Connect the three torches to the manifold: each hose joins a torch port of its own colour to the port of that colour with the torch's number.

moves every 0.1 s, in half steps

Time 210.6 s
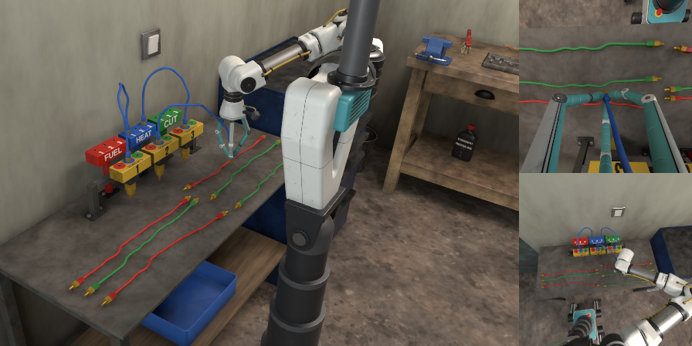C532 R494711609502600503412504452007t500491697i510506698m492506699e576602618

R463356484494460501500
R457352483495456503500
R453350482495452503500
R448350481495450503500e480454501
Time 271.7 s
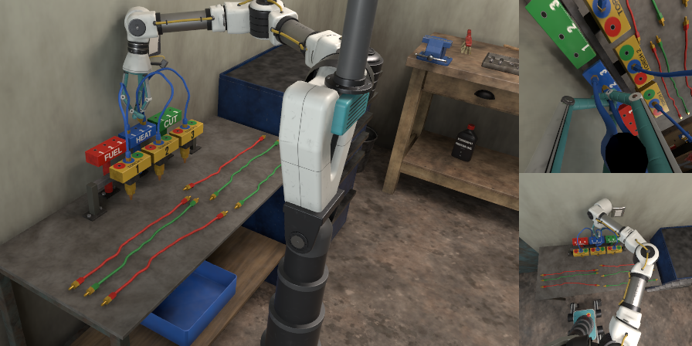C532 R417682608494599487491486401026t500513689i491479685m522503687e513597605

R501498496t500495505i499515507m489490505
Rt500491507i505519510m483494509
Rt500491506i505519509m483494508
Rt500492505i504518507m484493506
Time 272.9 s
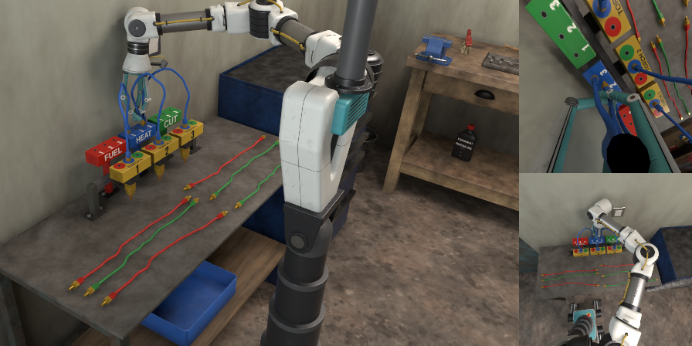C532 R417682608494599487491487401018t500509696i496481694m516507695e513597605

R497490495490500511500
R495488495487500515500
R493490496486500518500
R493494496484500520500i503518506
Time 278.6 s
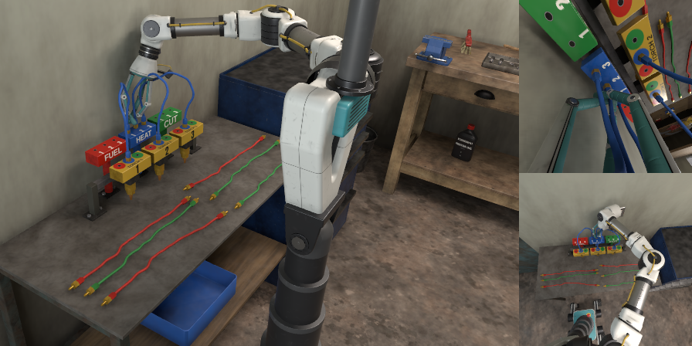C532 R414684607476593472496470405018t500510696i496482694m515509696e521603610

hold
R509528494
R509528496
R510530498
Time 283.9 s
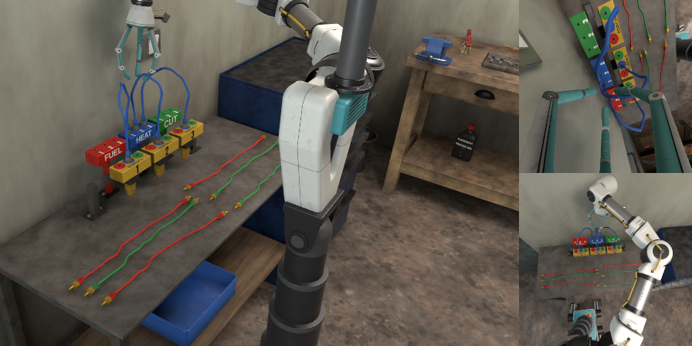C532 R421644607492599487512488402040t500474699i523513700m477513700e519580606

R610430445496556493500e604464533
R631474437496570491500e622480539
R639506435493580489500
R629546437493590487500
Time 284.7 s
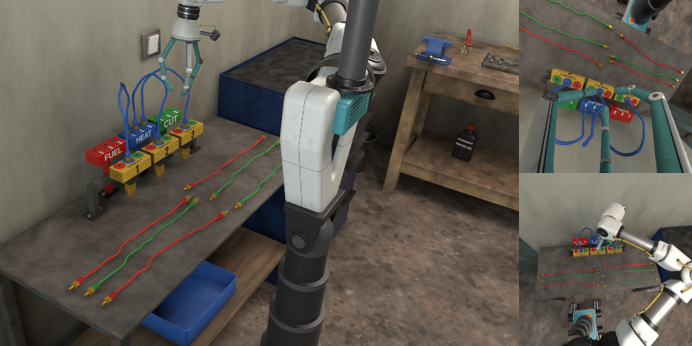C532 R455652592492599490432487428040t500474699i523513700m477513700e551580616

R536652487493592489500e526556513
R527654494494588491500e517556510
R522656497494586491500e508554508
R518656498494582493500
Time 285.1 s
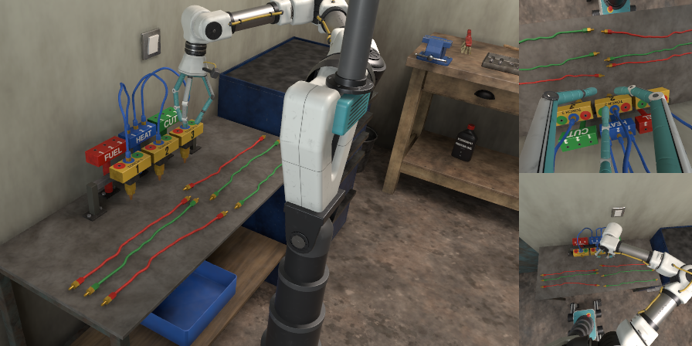C532 R460676591492599490405490470040t500474699i523513700m477513700e554589618

R518656498494578493500
R514656499497570495500
R510652500497560497500e486562501
R504642501500542498500e473556498
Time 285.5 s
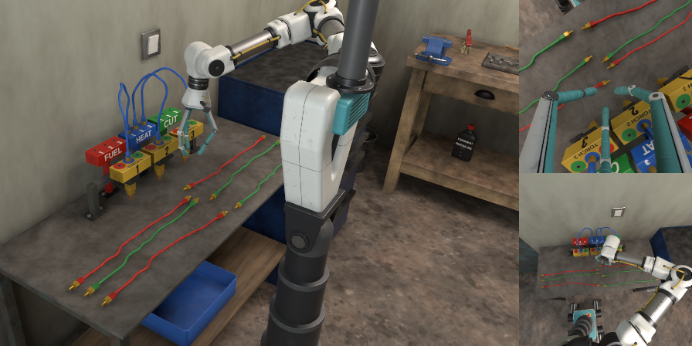C532 R463701591493599491401494509040t500474699i523513700m477513700e552598619

R500628500500524500500
R496606501
R496582501500504500500
R498550500
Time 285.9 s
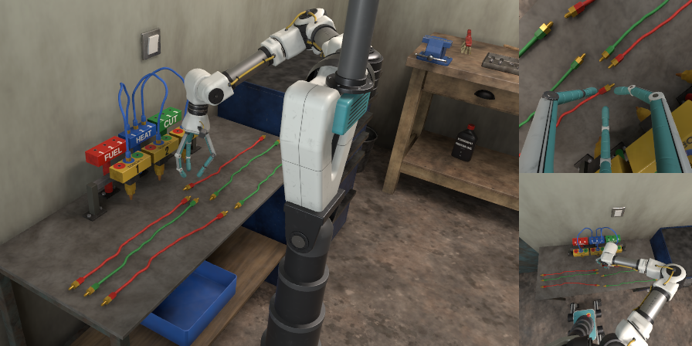C532 R462720592492599491402494520040t500474699i523513700m477513700e547606618

hold
hold
hold
hold
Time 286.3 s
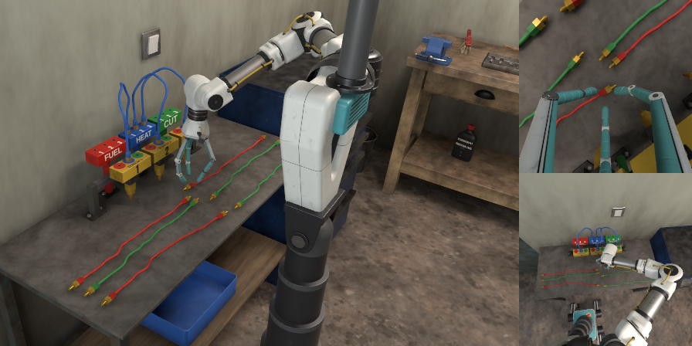C532 R462723592492599491402494520040t500474699i523513700m477513700e546607618

R501510496
R503522493
R504528493
R503526495
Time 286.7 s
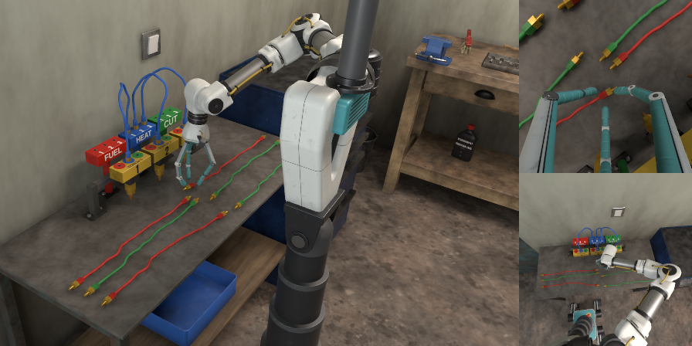C532 R462726592492599491402494520040t500474699i523513700m477513700e546609617

R503522497
R501516498
R501512498
R500508498
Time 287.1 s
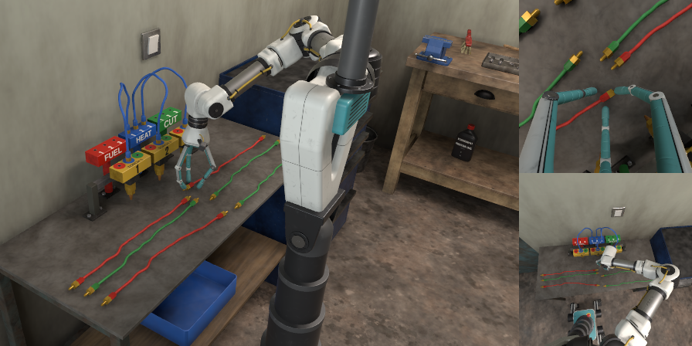C532 R463729592492599491402494520040t500474699i524513700m477513700e545610617

hold
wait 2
Ri498500500
Ri497500500
hold
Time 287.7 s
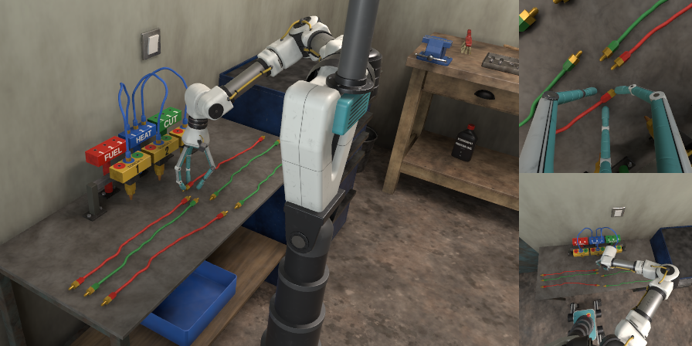C532 R462730592492599491402494520041t500474699i524513700m477513700e545611617

Rt500513501m510494500
Rm512493500
Rt500509500
hold
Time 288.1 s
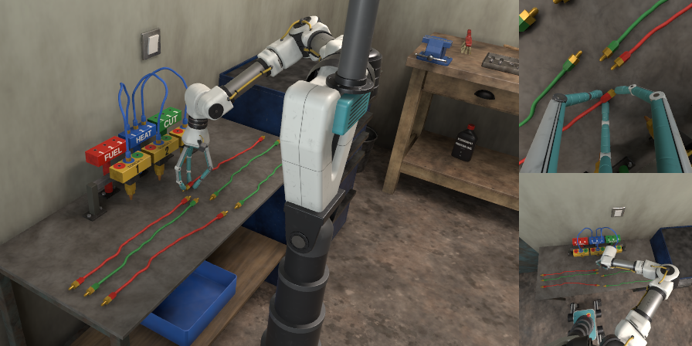C532 R462730592492599491402494520024t500487700i524513700m488507700e545611617

hold
hold
Rm501499499
hold
Rm502499499
Rm502499499
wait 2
R506500501490502509500
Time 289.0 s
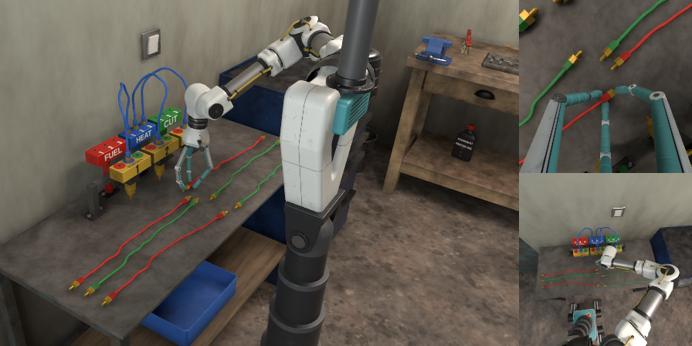C532 R462730592492599491402494520023t500486700i524514700m489506699e545611617

R509500504480500519500m502499500e555500508
R512500507469500528500
R512498507466500531500
R508496508465500533500t500501500m500501500
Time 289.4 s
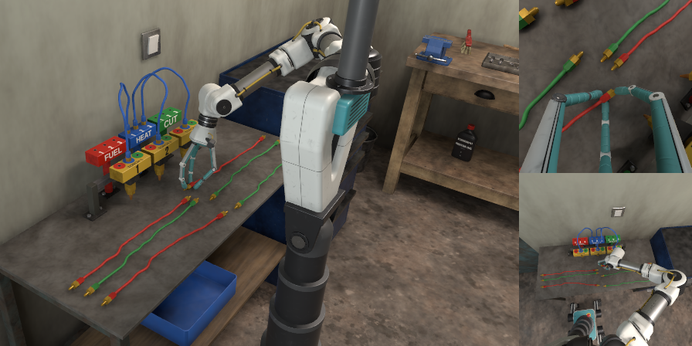C532 R463730592479594475404484522023t500486700i523514700m489506700e554611618

R508498508465500533500m499501500
R508498508465500533500t500502499
R508500508465502533500
R508500506465502533500t500500499m501499500
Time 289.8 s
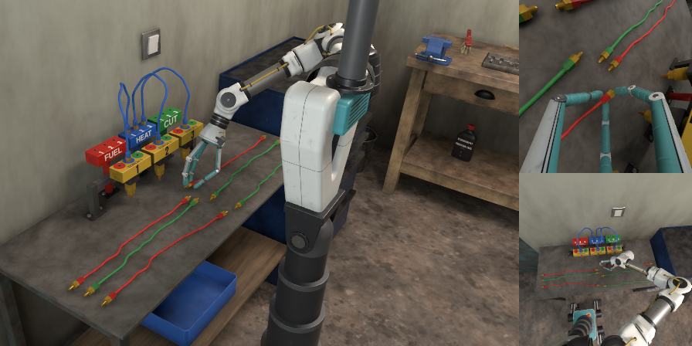C532 R463730592463583457408472527023t500488699i522514700m487508700e564614618

R508502506465500533500t500499501
R508500506465500533500m502499499
R505500505465500533500
R505500503465500533500m501499500
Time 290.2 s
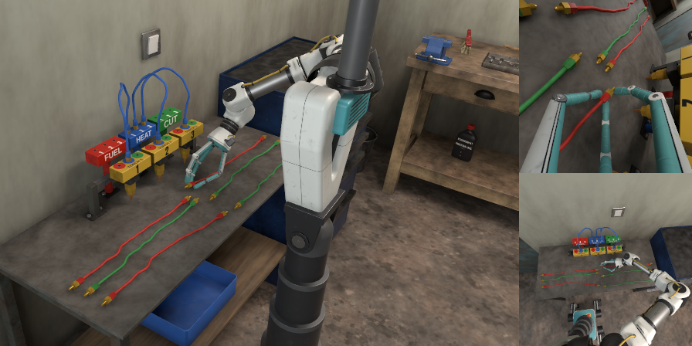C532 R464729593450566443413463533022t500486700i522513700m489507699e568622617

R505500503467500532500t500501499
R502500501475500524500m500499500
R502498500485500516500
hold
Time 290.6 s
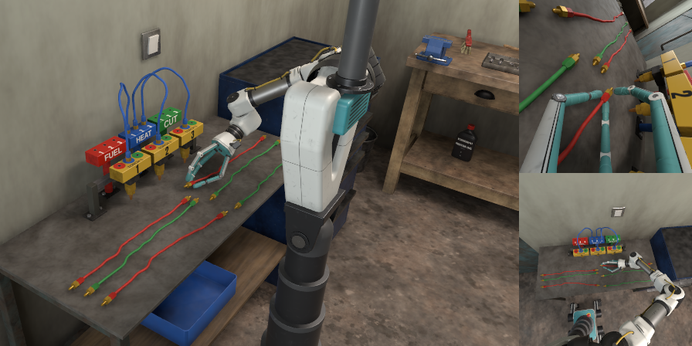C532 R464729593443551436418457539022t500487699i522513700m488507700e569630615

Rt500501500m501499499
hold
Rt500502500
Rt500500499i498498500m500501500
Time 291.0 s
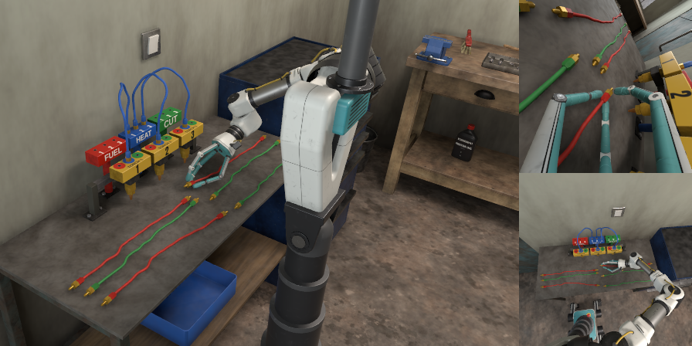C532 R464729593443550435419457539022t500487700i522513700m488507699e569630614

Rt500499500i493495500e501508498
R501494498i490493500
R501496498t500502500i497498499m503498499e509514494
Rt500509498i494496497m510494497e507516494
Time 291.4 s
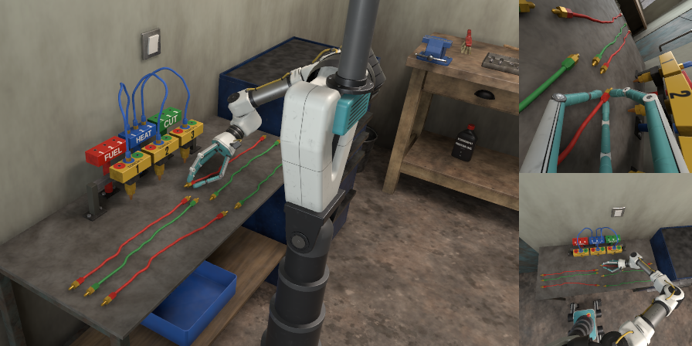C532 R464728593443550435419457539015t500487699i514508699m489507699e569631614

Rt500510497i495497497m511493496
Ri494497498m509493497
R499494496t500509497i493497498m510491496e507512494
Rt500510497i492496497m512489495e507512494
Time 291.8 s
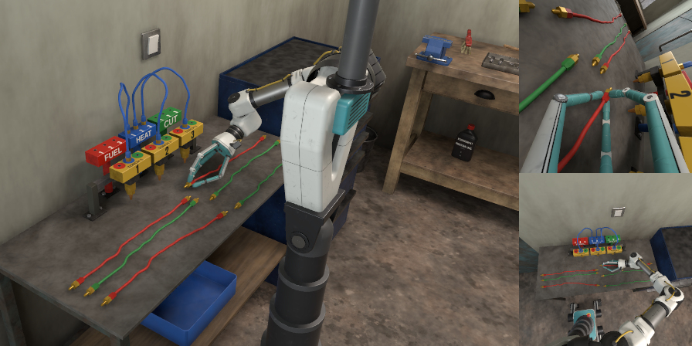C532 R463728593443550435419457539010t500489699i511507698m491507699e570632614

Rt500511496i492495497m513489494
R501496498i493496498
Rm513488494
hold
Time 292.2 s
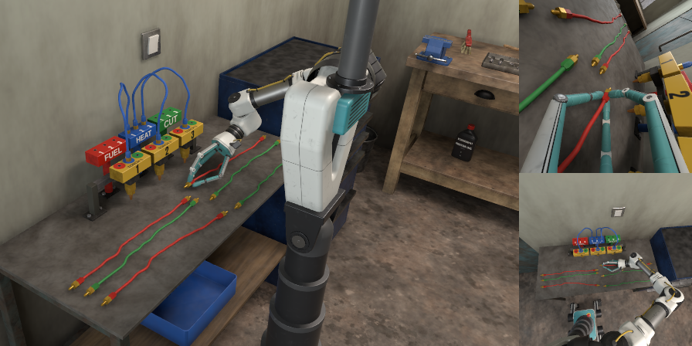C532 R463728593443550435419457539010t500490699i511506698m492507699e571633613

hold
R503482495500504490500t500514494i488494495m517485491
R506464492501506479500t500515494i487493495m518484490
R510436489500512463500
R512414483501516451500m519484490
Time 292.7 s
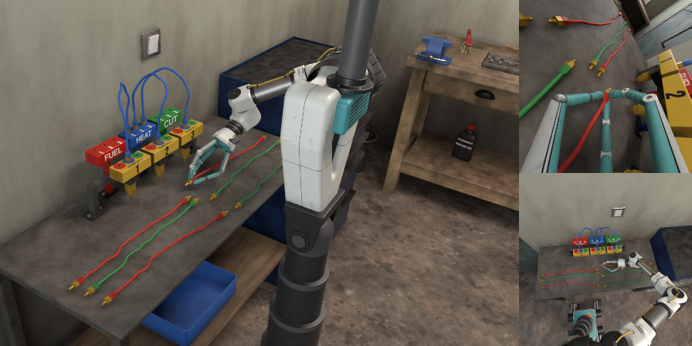C532 R464725592446555437416464541009t500490698i510506697m492506699e573629615

R514398464502522438500
R513388442504526431500t500517494i485492494m521482489
R513388413506532431500t500519492i482490492m524480486
R511394391509534432500t500521492i479488491m527479485
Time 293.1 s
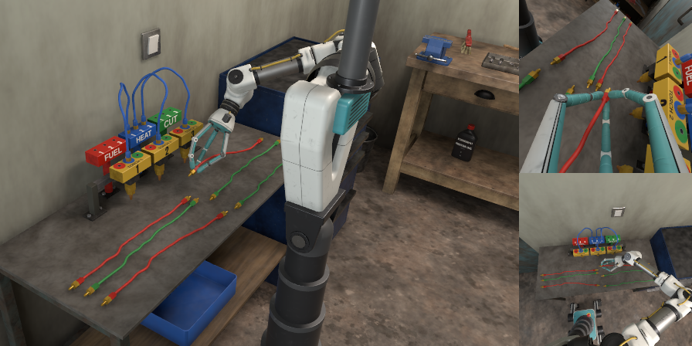C532 R467712587459570442414489549009t500490698i510506697m492506699e578616617

R510404376510534436500
R506410369511534440500m527478484
R505408372514538437500t500521491i480489491e425476511
R502404385519544434500e394470510
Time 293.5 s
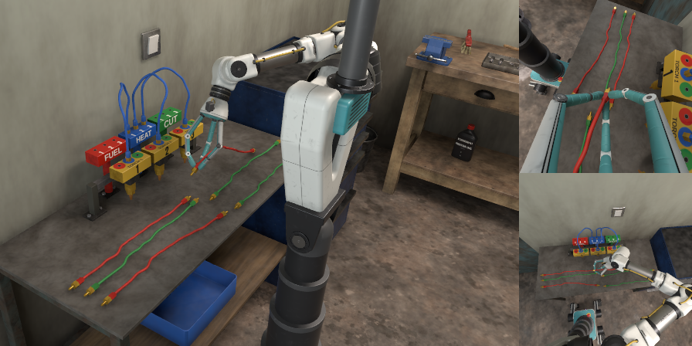C532 R470696567479586454427517566008t500490698i510506697m492506699e572611618

R496408446525548431500e383456509
R488418517527550432500
R483436584526544443500
R483454621520536454500
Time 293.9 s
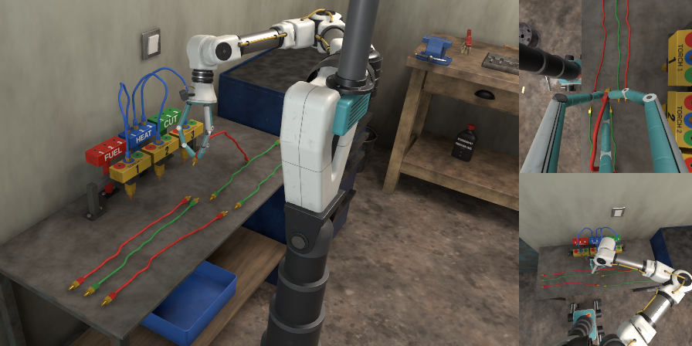C532 R470684565502595469455528585008t500491698i510506697m492506699e554604619

R483468638518528465500t500518493i483491493m524479486
R480476642517524469500t500514496i488494496m518482490
R474480644518522473500t500515495i487493495m520481489
R465484642518520473500e434482489
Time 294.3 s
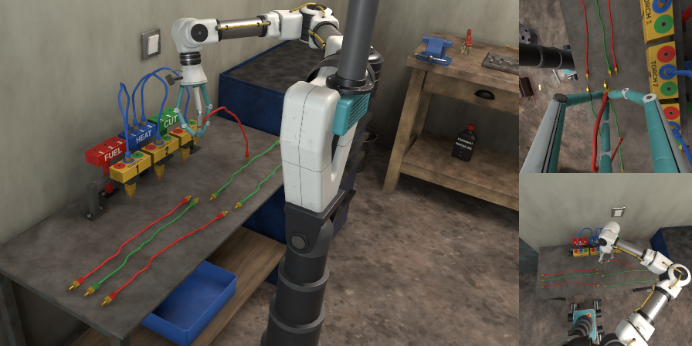C532 R468680585514596476471528592009t500490699i510506697m491506699e547601618

R449486633519520475500t500519493i484492494m523480487
R432490623519518477500t500521492i481490493m525478485
R421496603518516479500t500522491i480489492m527477484
R417504583516514482500
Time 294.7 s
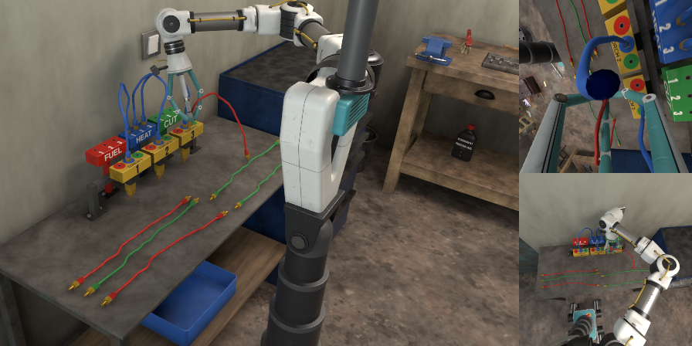C532 R460678607525595482485522596008t500490699i510506697m491505699e531600614

R435518554513510487500
R456530531
R479528515
R493516506504502499500t499516494i488494495m520481488
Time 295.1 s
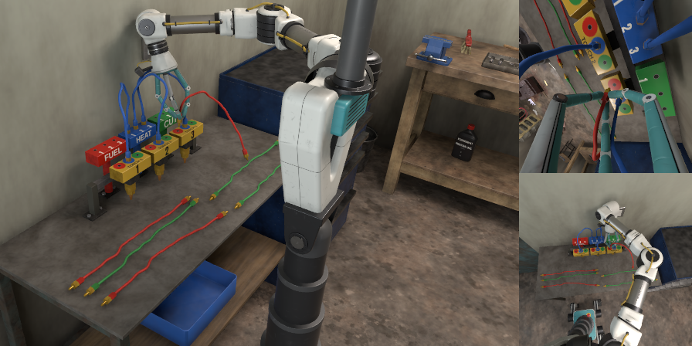C532 R450682617531594486492517598008t500490698i510506697m491505699e518602608

Ri486492494m520488491
R499500496502500501500
hold
R501498496
